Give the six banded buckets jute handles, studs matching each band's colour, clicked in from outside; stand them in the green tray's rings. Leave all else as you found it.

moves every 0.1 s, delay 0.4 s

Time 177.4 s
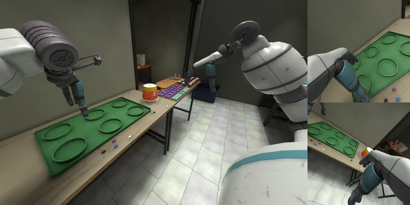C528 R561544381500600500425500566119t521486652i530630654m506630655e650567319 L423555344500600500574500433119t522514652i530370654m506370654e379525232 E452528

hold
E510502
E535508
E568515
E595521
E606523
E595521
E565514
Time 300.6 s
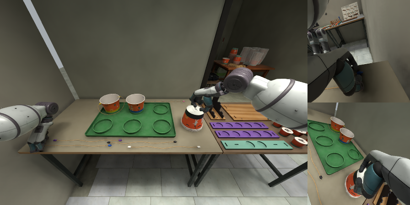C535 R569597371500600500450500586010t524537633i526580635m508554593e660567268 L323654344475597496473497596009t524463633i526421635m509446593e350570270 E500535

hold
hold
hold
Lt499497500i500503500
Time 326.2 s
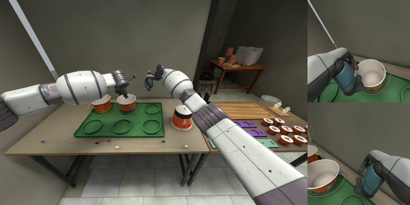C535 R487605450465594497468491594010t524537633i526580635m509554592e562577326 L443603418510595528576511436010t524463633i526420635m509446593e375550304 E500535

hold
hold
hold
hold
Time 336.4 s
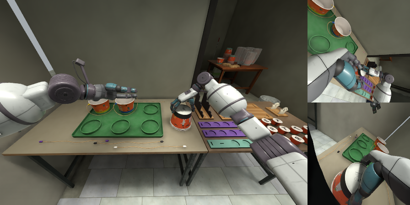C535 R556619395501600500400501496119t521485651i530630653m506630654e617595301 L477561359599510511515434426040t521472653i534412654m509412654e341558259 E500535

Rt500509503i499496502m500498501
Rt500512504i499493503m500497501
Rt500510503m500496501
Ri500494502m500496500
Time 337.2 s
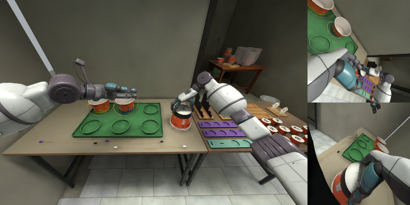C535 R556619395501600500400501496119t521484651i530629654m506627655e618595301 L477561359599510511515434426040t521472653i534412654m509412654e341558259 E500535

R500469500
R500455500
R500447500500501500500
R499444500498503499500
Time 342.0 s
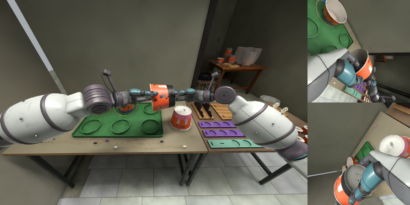C535 R529576376400499500500567575111t521490653i530622656m506621655e646600268 L502566360599499517512434426009t521458653i534429655m509429655e354571277 E500535

Lt500495500i500499500m500500499
Lt500499500i499501500m500502499
Lt500497499i499503499m499504498
Lt500494498i499505499m499507498
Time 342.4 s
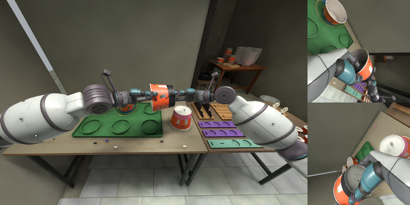C535 R529576376400499500499567574111t521490653i530622656m506621655e646600268 L502566360599499517512434426001t521453653i534429655m509434655e354571277 E500535

Lt501492497m499507497
hold
Lt501491497i500504499m499507497
Rt500505501m500497500
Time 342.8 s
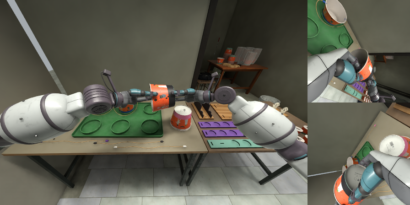C535 R529576376400499500499567574111t521491653i530624655m506622655e646600268 L502566360599499517512434426000t521451653i533432654m509434655e354571277 E500535

Rt500502500i500499500m500499500
Rt500501500i500499500m500499500
Rt500501500i500501500m501500500
Rt500501501m500501500
Rt500501500
Rt500499500i500503498m500503500
Rt500495498i500512495m500508499
Rt500489495i500516491m501513496
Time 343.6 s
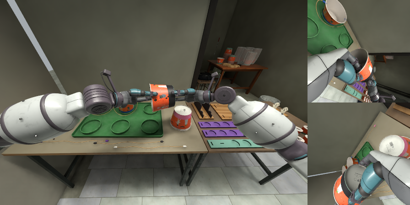C535 R529576377400499500500567575116t521488652i530625655m506624654e646600268 L502566360599499517512434426000t522452653i534433654m509435655e354571277 E500535

Rt500488493i500518488m500513494
Rt499489493i500516488m500511493
Rt500494496i500506495
Ri500500501
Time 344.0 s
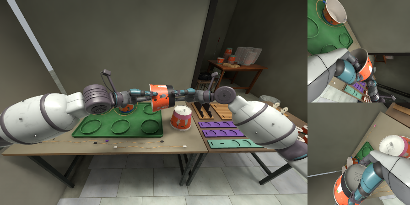C535 R529576376400499500500567575119t522483651i530634652m505633653e646600268 L502566360599499517512434426000t522452653i534432655m508435655e354571277 E500535

Rt501500500i500495504 Lt500491497m500505498
Rt500500499
Rt499500500
Rt499500500
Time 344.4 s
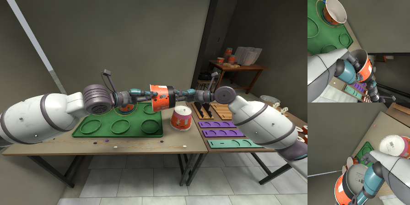C535 R529576376400499500500567575119t521473644i530647643m506643647e646600268 L502566360599499517512434426000t522452653i534432655m508435655e354571277 E500535

hold
R503500500
R511500500
R521500500500500499500 L499500500
R532500500500499498500 L495500500500500501500
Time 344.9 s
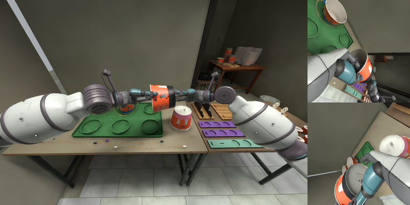C535 R529576376400499500500567575119t521473644i530643645m506644646e646600268 L502566360599499517512434426000t522452653i534432655m509435655e354571277 E500535

R539501499500497496500 L489501501500500503500
R541504498501492489500 L486505508499500509500
R537505496503487482500 L488510517499499517500
R534506496504483475500 L497516531499499527500e518477532
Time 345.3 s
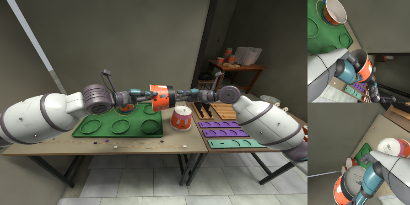C535 R537576376400501500500567575119t521473644i530643645m506644646e649598264 L502566360599500517512434426000t522452653i534432655m509435655e354571277 E500535

R531508495506479469500 L506522541499499535500e535473551
R530508494509478467500 L512523547499499540500e549471561
R528510493511477468500 L515525547499498541500e560470563
R527508491514477469500 L516524547501497541500e567467560
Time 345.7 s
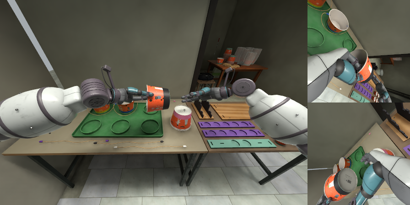C535 R554579374404525484503563577119t521473644i530643645m505644646e654590265 L497571368596523518528438427000t522452653i534432655m509436655e356564282 E500535

R527509489516478470500 L517525546502497542500e573468555
R527509488519478472500 L518526546502497542500e581470550
R526510488521478474500 L519527546503497542500e586474543
R526512487523478477500 L518530545504497541500e589480535
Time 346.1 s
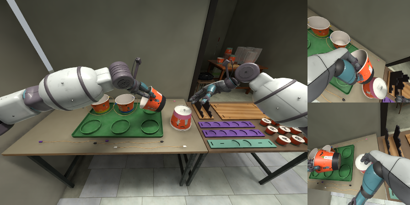C535 R567585370435567465502548588119t521473644i530643645m505644646e654579272 L501584387568571518559463428000t522452653i534432655m509435655e378552306 E500535

R526513486523479479500 L517531542505498539500e589489527
R528512486520482483500 L516535537505498534500t499491497i499504498e584501519
R527512486517485487500 L513538531505498528500e574512512
R522510490511491493500 L509534523504499518500e550514505
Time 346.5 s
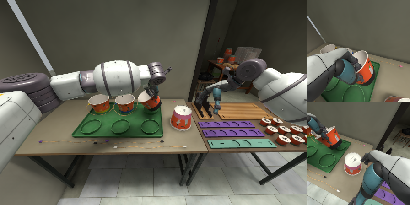C535 R580591366477594476486521597119t521473644i530643645m505644646e659573265 L505597407516596522571504430000t522452653i534432655m509435655e413541325 E500535

R514508494505496497500 L505526515503500509500e529513502
R506503497 L501514507
R501501499 L500507502
hold
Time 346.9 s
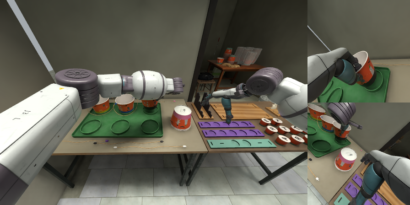C535 R592596361500600499467501594119t521473644i530643646m505644646e667567249 L508612421476594526565535432000t522451653i534432654m509435655e442544331 E500535

hold
hold
hold
Rm500499500
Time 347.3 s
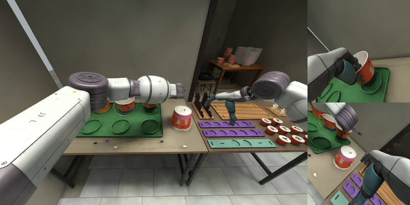C535 R594597361501600500466500594119t521473644i530643646m505644646e669566246 L509615423474593527564537433000t522451653i534432654m509435655e445546331 E500535

Rt500502502i497497502m500485503 L500500500
Rt501507505i495492505m500440492
Rt501511507i493489507m502420466
Rt501511506i494489506m503432449
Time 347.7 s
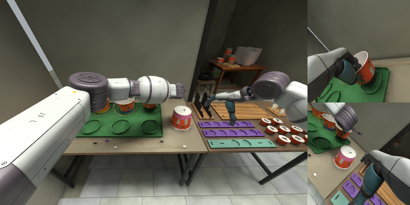C535 R594597361501600500466501594119t521473644i530643646m505644646e669566246 L509615423474593527564537433000t522451653i534432654m509435655e445546331 E500535

Rt500508503m503467459
hold
Rm500497492
Rm500499494
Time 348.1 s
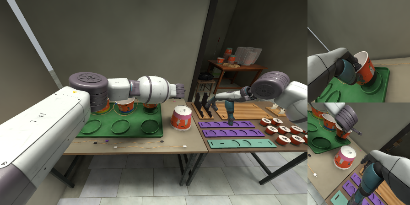C535 R594597361501600500466501594096t522482650i523633651m507565618e669566246 L509615423474593527564537433000t522451653i534432654m509435655e445546331 E500535

hold
hold
hold
hold
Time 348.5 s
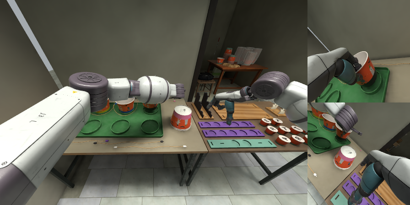C535 R594597361501600500466501594084t522486652i522628653m508555595e669566246 L509615423474593527564537433000t522451653i534432654m509435655e445546331 E500535

hold
hold
hold
hold
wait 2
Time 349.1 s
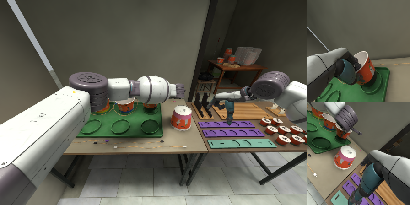C535 R594597361501600500466501594084t522486652i522628653m508555593e669566246 L509615423474593527564537433000t522451653i534432654m509435655e445546331 E500535

hold
hold
hold
hold
hold
hold
hold
hold
hold
hold
hold
hold
hold
hold
hold
hold
hold
hold
Lt498491497m499506497
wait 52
Rt500507502i500499501 L501503501498500501500
Rt500511502i500495501 L502507502496500501500
Rt500513501i500492501 L503513503495500501500
Rt500513501i500491501 L503518504496500501500
Rt500511500i500490500 L502519502497500501500
Rt500511500i500490500 L500517500
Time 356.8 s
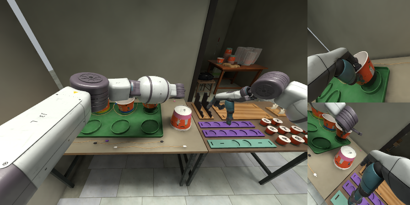C535 R594597361501600500466501594078t522491653i522625654m508555593e669566247 L509617423473593524564536432000t521451653i534432654m509435655e447547331 E500535

Rt500510498i500489500 L500510500
Rt500510492i499489496 L500506500e502500500
Rt501511485i500489490
Rt502510482i502490486
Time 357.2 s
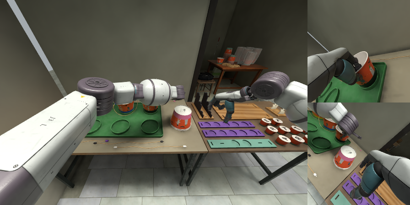C535 R594597361501600500466501594057t522506654i522613655m508555593e669566246 L510624424472594520564533430000t521451653i534432654m509435655e450552331 E500535

Ri503491484
Rt501506493i503491489
Rt500508498i502490495
Rt500511499i501490499
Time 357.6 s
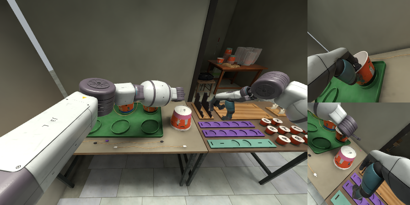C535 R594597361501600500466500594035t523521640i522598645m508555593e669566247 L510625424472594520563534430000t521451653i534432654m509435655e451552331 E500535

Rt500508500i500495500
Ri500495500
Rt500499500i500496500
Rt500499500
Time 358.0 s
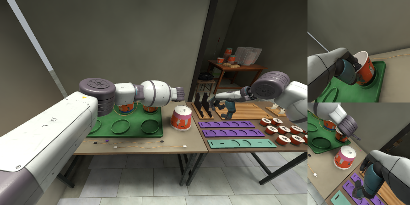C535 R594597361501600500466501594020t524530633i525586635m508555593e669566247 L510625424472594520563534430000t521451653i534432654m509435655e451552331 E500535

Rt500501500i500498500
Rt500504500 L500500500
Rt500501499i500498499m500500499
Rt500501499m500500496 L500501501
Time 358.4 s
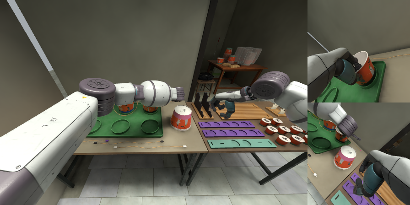C535 R594597361501600500466500594014t524533633i526580635m508555593e669566247 L510625424472594520563534430000t521451653i534432654m509435655e451552331 E500535

hold
Ri500499500m500500496
Rm500500496
Rt500501501i499502501m500500503 Lt499495499i499502500m500504498
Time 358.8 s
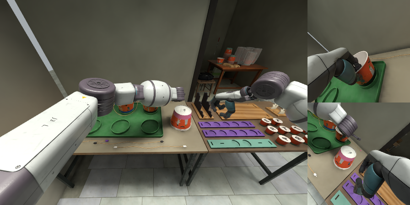C535 R594597361501600500466501594011t524535633i526579635m508555592e669566246 L510625424472594520563534430000t521451653i534432654m509435655e451552331 E500535

Rm500500503 Lt500499500i500501500m500501500
Ri500502500m500500505 Lt500501500i500499500m500499500
hold
Lt500501500i500499500m500499500
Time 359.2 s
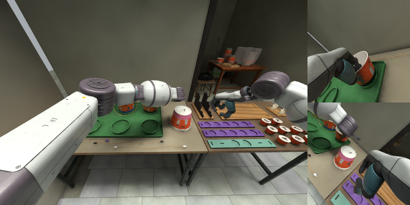C535 R594597361501600500466500594010t524536633i526578635m508555588e669566247 L510625424472594520563534430000t521451653i534432654m509435655e451552331 E500535

Li500499500m500499500
L500500500t500504500i500495500m500495500
Lt500509499i500490499m500490499
Lt500508500i500491500m500490499
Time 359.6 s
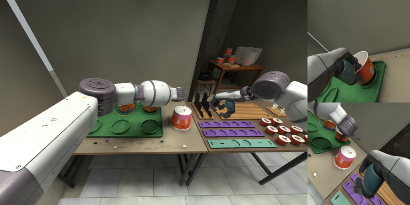C535 R594597361501600500466501594010t524536634i526580635m508554592e669566246 L510625424472594520563534430001t521453653i534431654m509434656e451552331 E500535

Lt500505500i500495500
Li500500501
hold
L500498500
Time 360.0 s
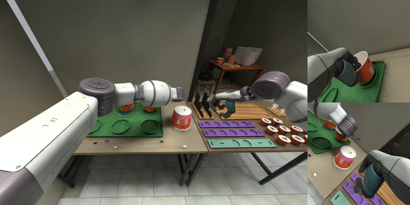C535 R594597361501600500466501594010t524536634i526580635m508554593e669566246 L510625424472594520563534430015t521460653i534423654m509425655e451552331 E500535

L500495500
L500489499
L501479499
L502470499
L501463499e496477500
